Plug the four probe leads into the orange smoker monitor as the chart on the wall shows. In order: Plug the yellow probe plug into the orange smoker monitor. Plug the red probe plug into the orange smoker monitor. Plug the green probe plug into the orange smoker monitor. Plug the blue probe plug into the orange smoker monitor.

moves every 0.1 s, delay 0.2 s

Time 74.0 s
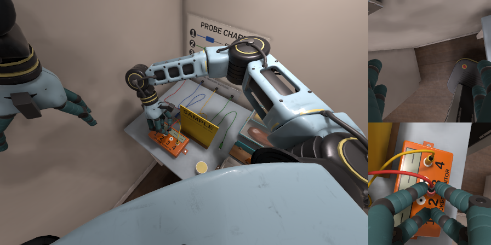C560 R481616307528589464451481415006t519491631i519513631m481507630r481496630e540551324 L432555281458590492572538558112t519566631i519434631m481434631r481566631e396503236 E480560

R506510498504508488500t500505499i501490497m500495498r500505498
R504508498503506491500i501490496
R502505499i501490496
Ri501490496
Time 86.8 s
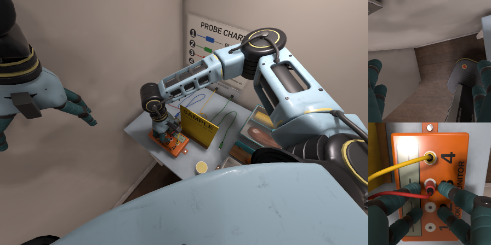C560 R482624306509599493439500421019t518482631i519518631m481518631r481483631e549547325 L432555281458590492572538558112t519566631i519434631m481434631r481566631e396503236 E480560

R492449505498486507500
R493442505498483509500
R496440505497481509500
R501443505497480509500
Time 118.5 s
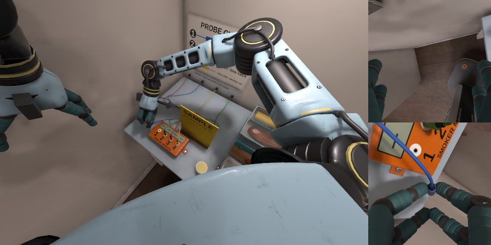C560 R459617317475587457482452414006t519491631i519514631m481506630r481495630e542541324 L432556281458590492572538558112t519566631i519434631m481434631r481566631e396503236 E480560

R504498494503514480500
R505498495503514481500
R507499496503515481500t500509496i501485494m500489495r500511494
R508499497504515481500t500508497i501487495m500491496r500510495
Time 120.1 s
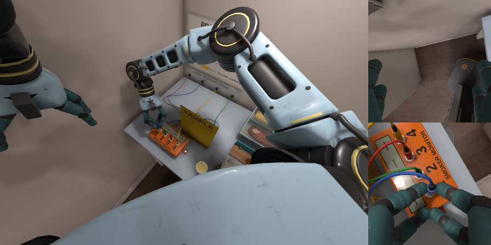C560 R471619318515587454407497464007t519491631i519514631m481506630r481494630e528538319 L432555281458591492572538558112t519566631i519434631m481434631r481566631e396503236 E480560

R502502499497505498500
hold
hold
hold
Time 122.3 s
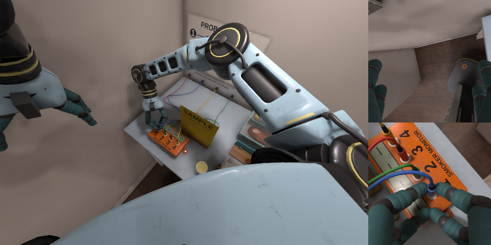C560 R471623318514586451404500472006t519492630i519514631m481506630r481495630e528540320 L432555281458590492572538558112t519566631i519434631m481434631r481566631e396503236 E480560

R501496500518500505500t499504499i502492498m500495498r500504498
R501496499518500505500i502492498
R501496499518500506500i502492498r500505498
R502496498517500505500i502492497
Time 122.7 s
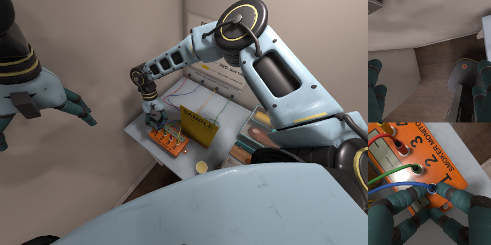C560 R471622319509595470404500472007t518491631i519514631m481506630r481494630e531530319 L432555281458590492572538558112t519566631i519434631m481434631r481566631e396503236 E480560

R502497498511500504500
hold
hold
hold
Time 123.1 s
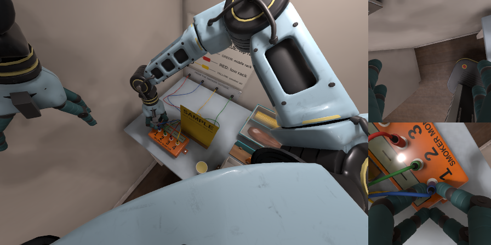C560 R471621319503599488404500472007t518491631i519514631m481506630r481494630e532523316 L432555281458590492572538558112t519566631i519434631m481434631r481566631e396503237 E480560

hold
hold
R500499499t501508497i500487495m500491496r500510496
R499500500501500500500t501511495i500483493m500487493r500514493
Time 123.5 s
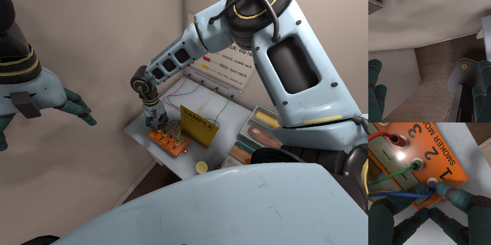C560 R471621319503599488404499472007t518491631i519514631m481506630r481494630e532523316 L432555281458590492572538558112t519566631i519434631m481434631r481566631e396503236 E480560

R499502500
R500505500
R500508500
R501511500t500512494i500479490m500484491r500517491
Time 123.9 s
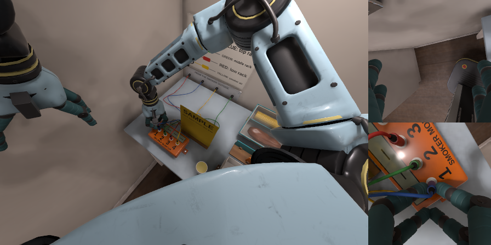C560 R471621319503599488404500472006t519492631i519514631m481506630r481495630e532523316 L432555281458590492572538558112t519566631i519434631m481434631r481566631e396503236 E480560

R501513500t500514493i500476488m500481489r500520488
R501513500t500516492i500473486m500478487r500523486
R502512499t500518490i500471483m500475484r500525483
Rt499520489i500468481m500472481r500528481
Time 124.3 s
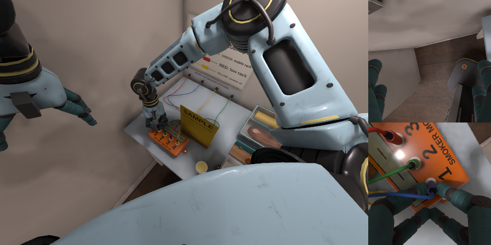C560 R470624319503599488404499472005t519492630i519514631m481505630r481495630e531525317 L432555281458590492572538558112t519566631i519434631m481434631r481566631e396503237 E480560

Rt499521489i500467480m500471480r500529480
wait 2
R501504500
R501501500
R501499500
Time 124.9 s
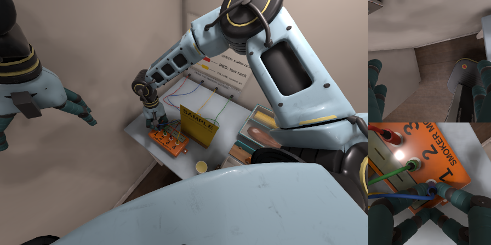C560 R470625319503599487404499472005t519492629i519513630m481505630r481495630e530525317 L432555281458590492572538558112t519566631i519434631m481434631r481566631e396503237 E480560

R501498500
R501498499
hold
hold
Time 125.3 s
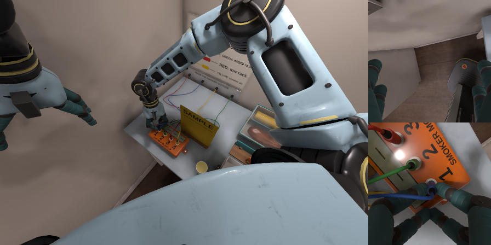C560 R471624319503599488404500472005t518492630i519513631m481505630r481495630e531525317 L432555281458590492572538558112t519566631i519434631m481434631r481566631e396503236 E480560

Rt500519490i500470483m500475483r500526483
Rt500512494i500477489m500483490r500518489
Rt500500499i500492497m500499498r500501498
Rt500491501i500502500m500511501r500489501
Rt500491501i500504500m500512501r500488501
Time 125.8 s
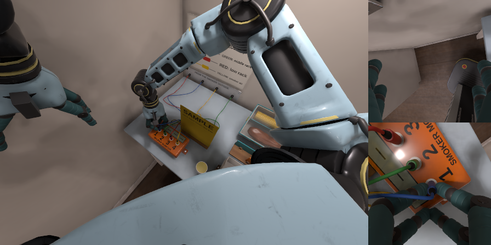C560 R471624319503599488404500472006t518492630i519514631m481505630r481495630e531524316 L432555281458590492572538558112t519566631i519434631m481434631r481566631e396503236 E480560

Rt500492501i500505501m500510502
Rt500497500i500503500
Ri500501500
R501498500m500501500
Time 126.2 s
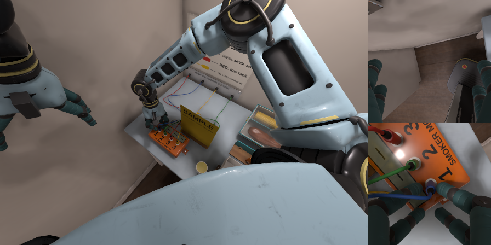C560 R471624319503599488404500472019t518482631i519517631m481516631r481484631e531524316 L432555281458590492572538558112t519566631i519434631m481434631r481566631e396503236 E480560

R501487501
R500474500
R501461495
R501453487
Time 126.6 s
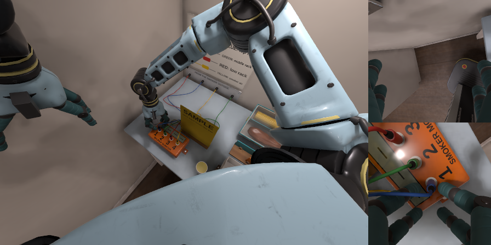C560 R471620319503599488404500472020t518482631i519518631m481518631r481483631e532522316 L432555281458590492572538558112t519566631i519434631m481434631r481566631e396503236 E480560

R504449477
R505448469
R506452466
R506458467
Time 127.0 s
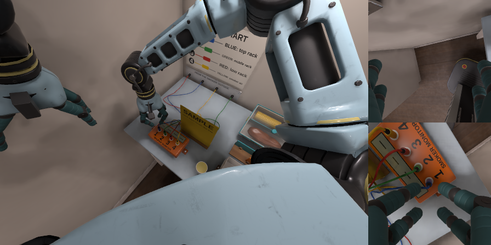C560 R471603313502599489404499472020t518482631i519518631m481518631r481483631e537512312 L432555281458590492572538558112t519566631i519434631m481434631r481566631e396503236 E480560

R505466472
R504474478
R503484485
hold
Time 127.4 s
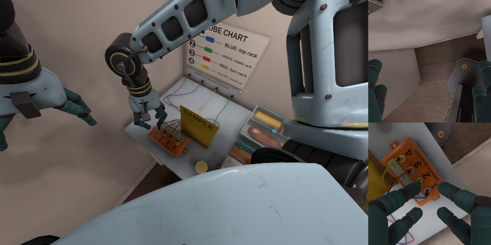C560 R473591303503599489404499472020t518482631i519518631m481518631r481483631e541504307 L432555281458590492572538558112t519566631i519434631m481434631r481566631e396503237 E480560

hold
hold
hold
hold
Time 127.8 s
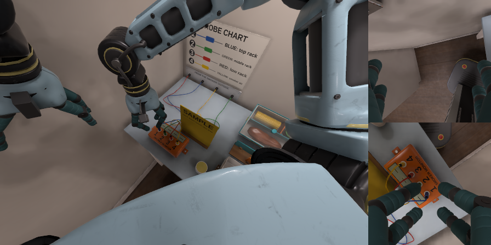C560 R473589302503599489404500472020t518482631i519518631m481518631r481483631e542504307 L432555281458590492572538558112t519566631i519434631m481434631r481566631e396503236 E480560

hold
hold
hold
hold
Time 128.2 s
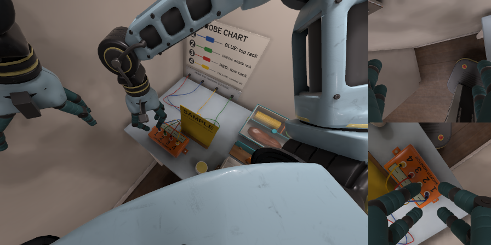C560 R473589301503599488404500472020t518482631i519518631m481518631r481483631e542504307 L432555281458590492572538558112t519566631i519434631m481434631r481566631e396503236 E480560

hold
hold
hold
hold
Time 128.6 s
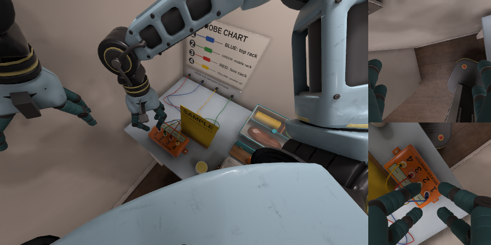C560 R473589302503599488404500472020t518482631i519518631m481518631r481483631e542504307 L432555281458590492572538558112t519566631i519434631m481434631r481566631e396503236 E480560

done
